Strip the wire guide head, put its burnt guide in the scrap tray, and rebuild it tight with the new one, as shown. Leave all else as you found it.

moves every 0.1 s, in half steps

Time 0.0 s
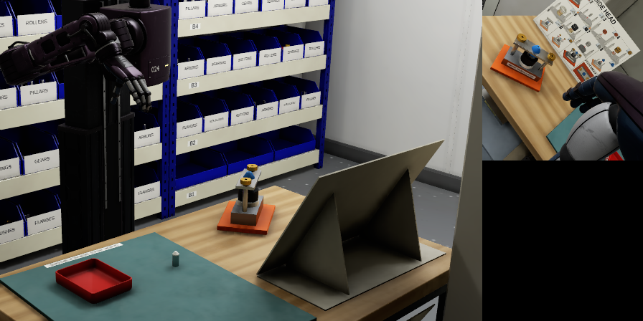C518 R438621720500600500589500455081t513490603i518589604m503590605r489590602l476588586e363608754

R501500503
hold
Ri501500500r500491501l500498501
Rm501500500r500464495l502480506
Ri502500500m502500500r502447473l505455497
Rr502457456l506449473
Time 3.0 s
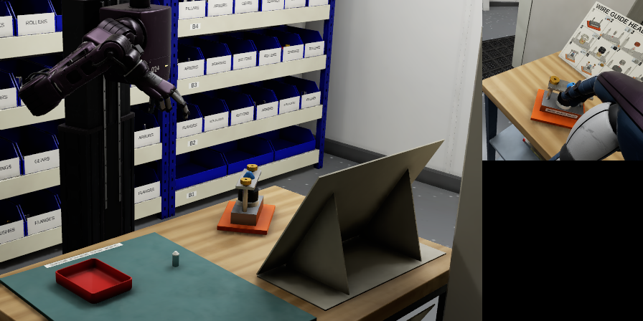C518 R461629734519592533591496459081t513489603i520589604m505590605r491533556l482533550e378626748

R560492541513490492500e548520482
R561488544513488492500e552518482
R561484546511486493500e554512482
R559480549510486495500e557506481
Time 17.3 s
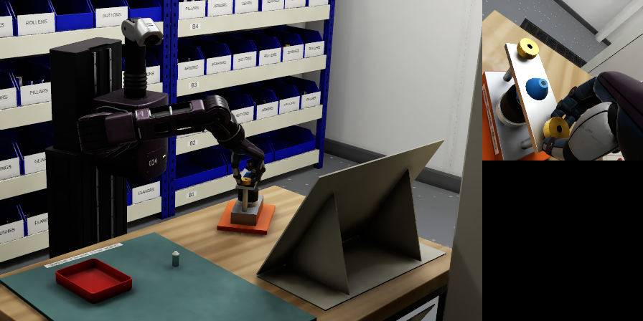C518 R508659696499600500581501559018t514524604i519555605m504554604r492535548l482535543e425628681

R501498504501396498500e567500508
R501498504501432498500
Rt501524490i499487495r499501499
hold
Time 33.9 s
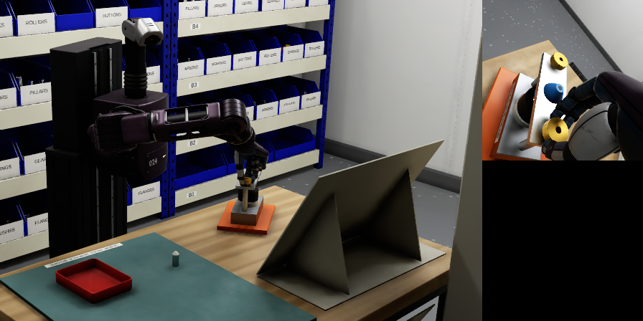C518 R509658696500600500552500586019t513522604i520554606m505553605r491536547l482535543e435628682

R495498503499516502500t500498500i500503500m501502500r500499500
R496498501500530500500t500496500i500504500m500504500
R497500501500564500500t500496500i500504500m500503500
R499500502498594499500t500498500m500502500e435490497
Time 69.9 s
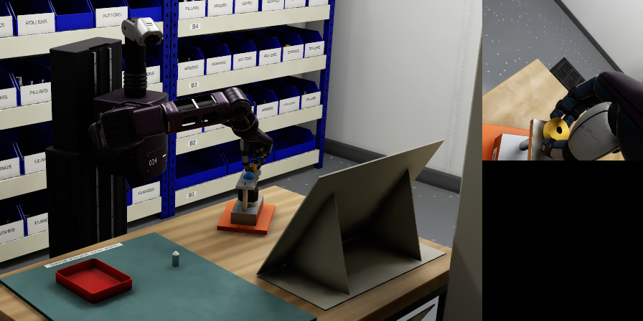C518 R512658722501600500558499582018t515523604i520554605m505554605r492534548l482534543e439626684

R503498505499494502500
hold
Rt497514496r500501499
R501500503500500500500
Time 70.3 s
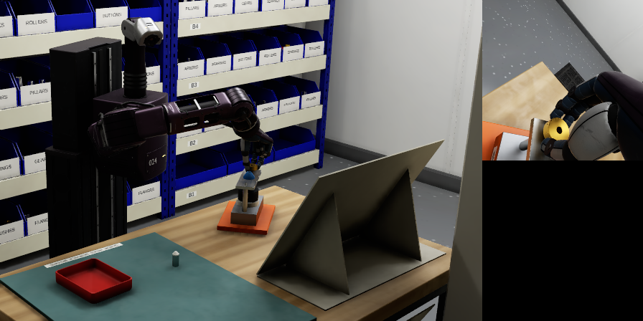C518 R512658722501600500555500583019t514523604i520554605m505554605r492535548l482535543e439626684

hold
hold
hold
R503498503499502502500t497512497i499495499m500494498r499501500
R503498503499504502500t498505499i500498499m500497499r500501500
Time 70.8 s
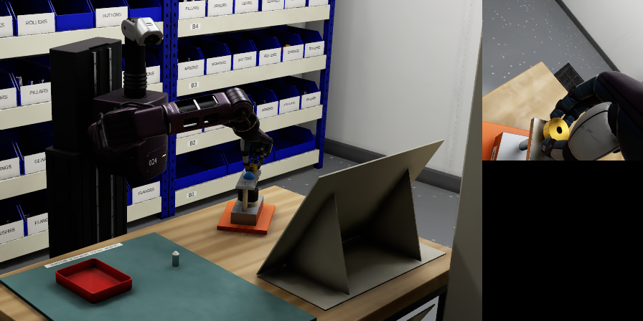C518 R512658722501600500556499583019t514523604i520554605m505554605r492536547l482535543e439626684

R503498503499514502500t500499500i500501500m500501500r500499500
R503500503501532503500t500497500i500503500m500503500r500499500
R501500503501566503500t500496500i500504500m500505500
R499500504499596502500m500504500e455460508
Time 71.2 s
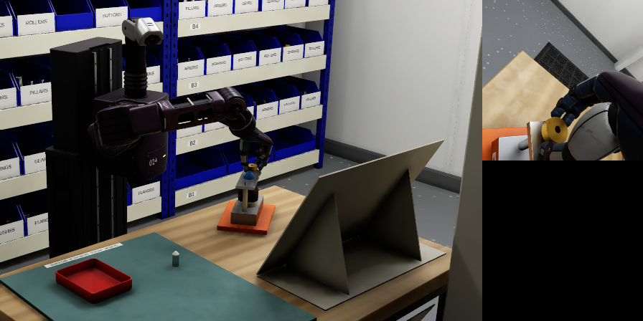C518 R513659722500600500580500560026t514519604i521557605m505558605r492535547l482535543e436624683

R498498506499612502500i500502500
R498498506500614500500t499500500i500502500m500502500r500500502l500499503
R501498503500616500500t499500500m500501500r500499503
R501498503498618499500i499501500l501498505
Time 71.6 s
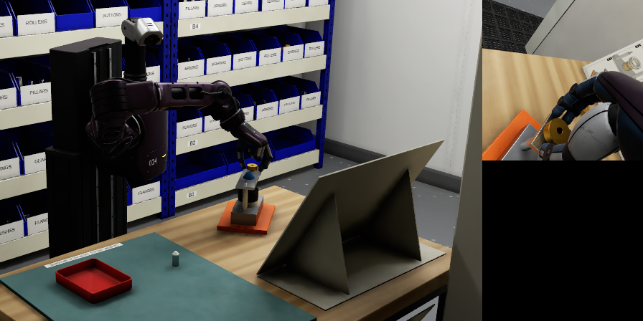C518 R513658722500600501598501483029t513518604i521560605m505560605r492534550l482534545e431612689

R501500503498618499500i499501500r500499505l500500503
R499500502498616499500l500500502e559428575
R499500502499618502500l500500501e564416606
R499498502499618502500r500500502l500500501e566416632
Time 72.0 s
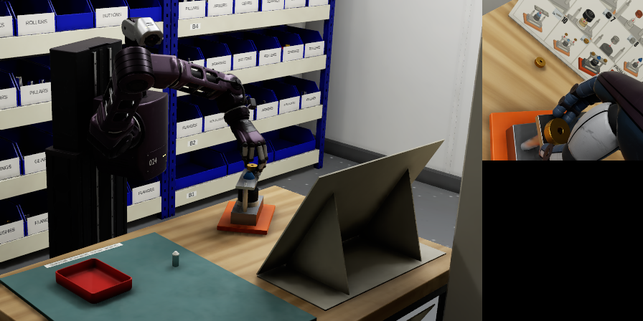C518 R513658722500600501554501416030t513518604i520560605m505560605r492534554l482533548e442597704

R499498502497618501500e567434640
R499498502497610501500l500500501e566462617
R499498502497572501500l501499501
hold
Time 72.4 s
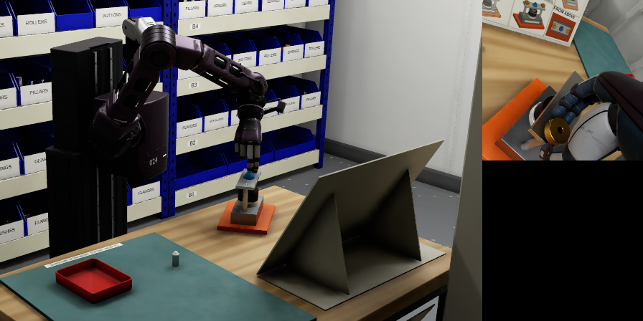C518 R513658722500600500494500400030t513518604i520561605m505560605r492534555l482533550e454588726

hold
R499498502500500500500
hold
R501500504
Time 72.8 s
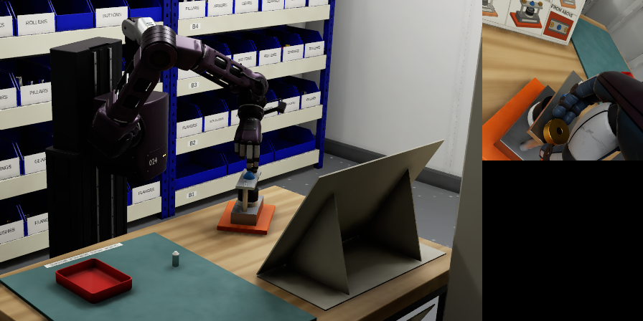C518 R513658722500600500494500400030t513518604i520561605m505560605r492533555l482533550e454588727

Rt499505500i500496500m500495500
hold
R499498502500498500500t500505500i500496500m500495500
Rt500504500i500496500m500495500
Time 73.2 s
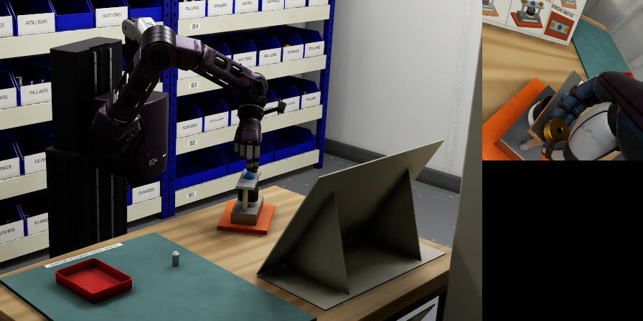C518 R513658722500600500495500400022t513522605i520556605m505556606r492533555l482533550e454588727

R499500502500494500500t500499500m500500499
R499500502500486500500i500496500m500500499
R499500502500472500500t500506499i500499500m500496499
R501498503500438500500t501513497i500498499m500493498r500501498l500500499e459498465
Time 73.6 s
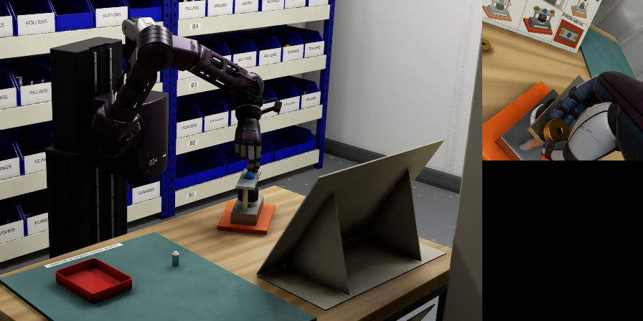C518 R513658722500600500510500401021t513522605i520555605m505555605r492533555l482533550e452588725

R501500504500404500500t501514496i499497498m500493498r500500497l500500498
R499500504500388500500i499496499e430540392
R499498502500384500500t500514496i499494499m499492497r500500498l501500498e435576367
R502498501500386500500t499514496i499493498m499490496r500500498l501501498e440598370
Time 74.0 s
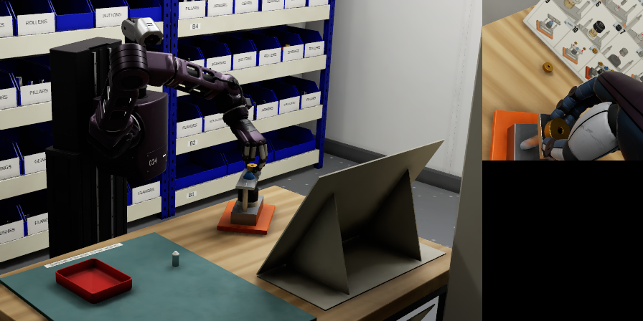C518 R513658722499600500579500438019t514523604i520555605m505555605r492534552l483533547e439595705

R501500503500386500500t499516495i499492497r500500498e449608388
R499500502500386500500i499493498r500500498l500500498
R500498500502384501500r500500498l500500498
R500498500502384501500i499494499r500500498
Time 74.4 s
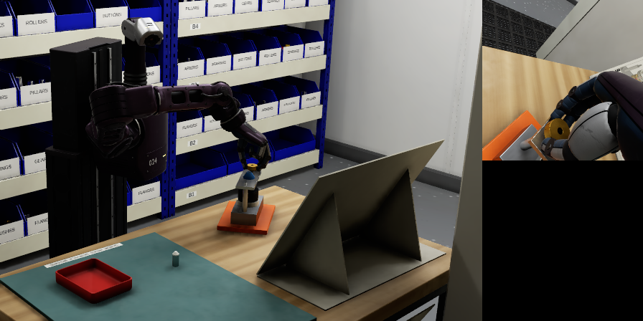C518 R512658722499600499599501516018t514523604i520554605m504554605r492534550l482533545e432615687

R502500501503386499500
R502500501502384501500
R502498501502392501500t497517495i499493498r500501499l500501499e549530497
R503498503502428501500
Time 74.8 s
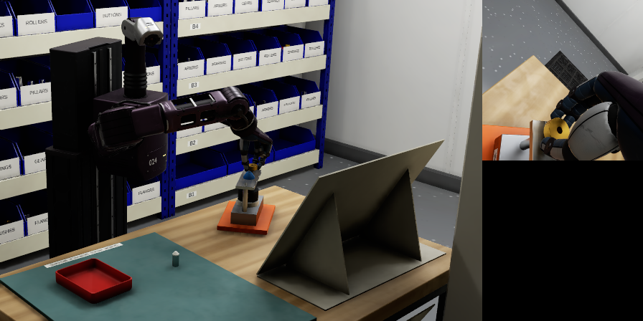C518 R512658722500600499560500580019t515523604i520555605m505554605r492534548l482534544e437625683

R503498503502472501500
Rt496516495r499501499l500501499
hold
R501500503500500500500
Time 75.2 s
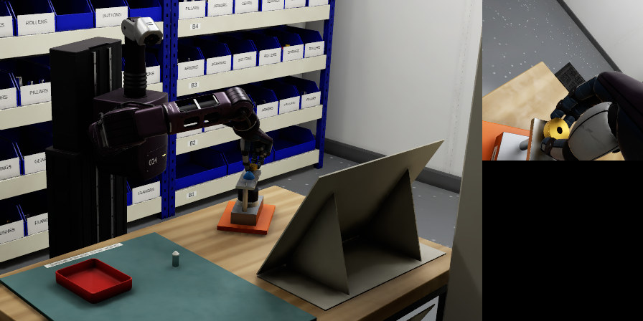C518 R512658722501600500555500583018t515523604i520555605m505554605r491535547l482535543e439626684

Rt495516495r500501499
hold
hold
R504500501501502503500t496514496i499494498m500492497
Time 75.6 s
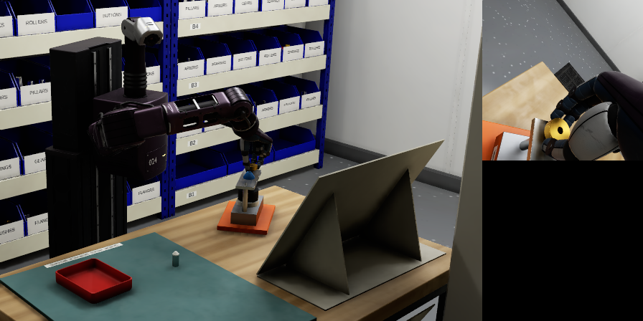C518 R512658722502600500555500584019t513523604i520555605m505555605r492536547l482535543e439626683

R505498504501506503500t499506499i500497499m500497499
R505498504501516503500t500499500i500501500m500501500
R503500503501530503500t500498500i500503500m500503500
R503500503499564502500t500496500i500505500m500505500
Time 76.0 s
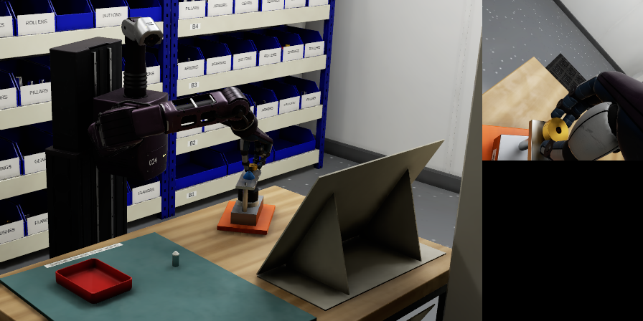C518 R513658722500600500568500573024t514521605i520557605m505557605r492536547l482535543e437625683

R501500503499596502500e458462507
R499498504500612500500i500503500
R498498506500616500500r500499502l500499502
R501498504500618500500t499500500r500498505l500499503e505426542
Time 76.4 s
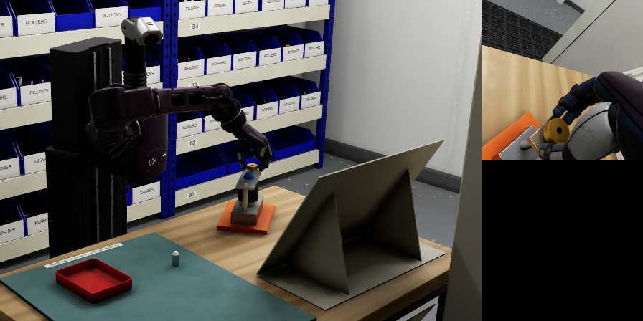C518 R513658722499600500600501503029t514518605i520560605m505560605r492535548l482535544e431616686

R501498503500616500500r500500504l500498505
R501498503500616500500r500500503l500499503e544424565
R499500502498618499500m501500500l500500502
R499500502497616501500r500500502l500500501e566424600
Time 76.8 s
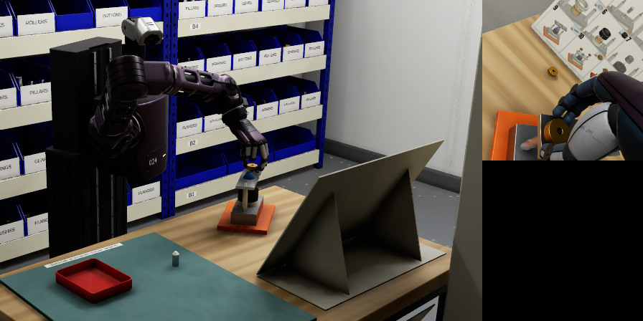C518 R513658722500600501570500429029t513518605i520560605m505560605r492535552l481534548e439601699

R499500502497616501500l500500501e566422623
R499498502497618501500r500500502l500500501e568434637
R499498502497610501500l501500501e566462619
R499498502499572502500r500500502
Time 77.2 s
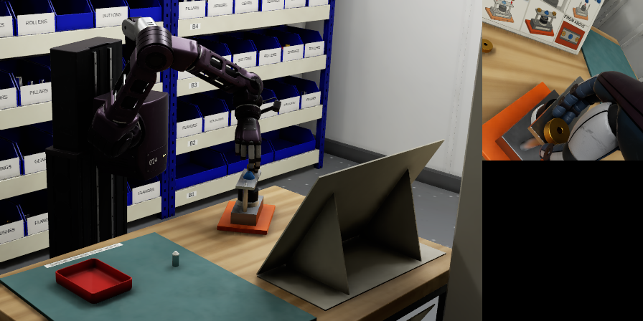C518 R513658722500600500499500400029t513518605i520560605m506560605r492535554l482533549e452588724

hold
R497500501500504500500r500499501l500500501
hold
R501498504
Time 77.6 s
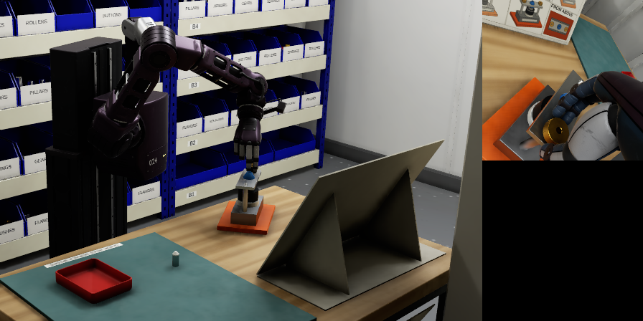C518 R512658722500600500494500400029t513518605i520560605m506560605r492534555l482533550e454588726

Rt500506500i500495500m500495500
hold
R499500502t500506500i500495500m500495500l500499500
R499500502500498500500t500501500i500495500m500497500
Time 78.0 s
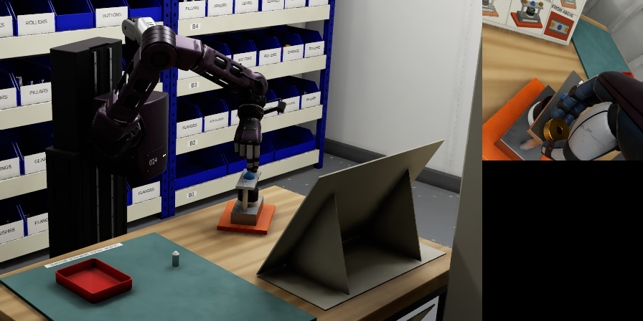C518 R513658722500600500494500400022t513522605i520556605m506556606r492534555l482533550e454588726

R499500502500494500500t500504499i500499500m500498499
R499500502500486500500t500511497i499497499m499495498r500500499l501500499
R499500502500472500500t501518495i499494498m499493497r500500497l501500498e482496490
R499500502499438502500t501519494i499492498m499492497
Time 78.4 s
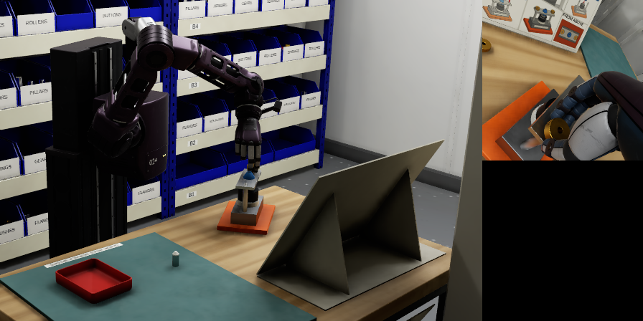C518 R513658722500600500510500400019t513523605i520555605m505555605r492534553l482533548e452588725

R499500502500404500500i499492498m500492497l501500498
R499500502500386500500r500500498l501500498e429540390
R499500502500384500500r500500498e434574368
R502500501500384500500t499517495r500500498l500500498e439598368
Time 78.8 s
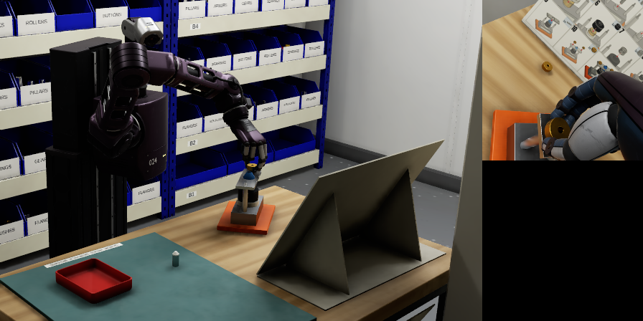C518 R513658722499600500578501437019t514524605i520555605m505555605r492533551l483533546e440595705

R502498501501384498500e448610386
R502500501501384498500r500500498l500500498
R502500501502386501500
R502500501502384501500
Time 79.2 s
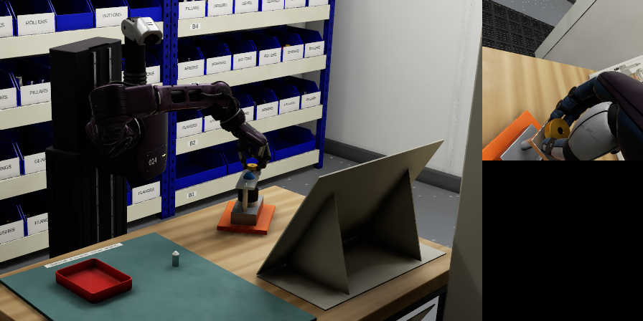C518 R512658722499600499599501514018t514523605i520554605m505555605r492533549l482533544e432614687

R502500501502382501500
R502500501503382499500r500501499l500501499
R504500501503390499500e549532497
R503498503503430499500
